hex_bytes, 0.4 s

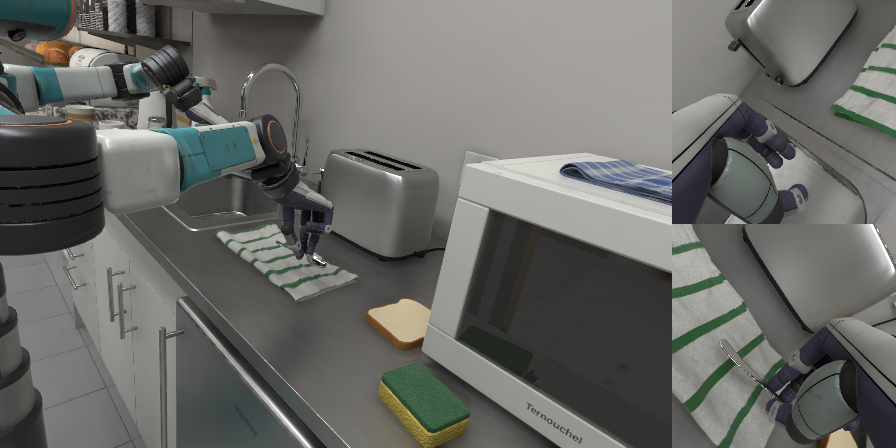R -18 311 690, 16 98 -11, 61 -1 80, 2, tips 14 37 122, 23 56 121, 6 53 123, -8 29 71, -17 31 64. L -245 246 966, 0 100 0, -94 0 -34, 26, tips 15 -27 122, 21 -68 123, 4 -68 122, -13 -68 120, -27 -70 108. Camera 1289, 4 35 94, 99 -13 0

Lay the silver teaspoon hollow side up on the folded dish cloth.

AFD9E78658137F3867FFF800800800800800800800800800800800800800800800800800800800800800B90800800800800800800800800800800800800800800800
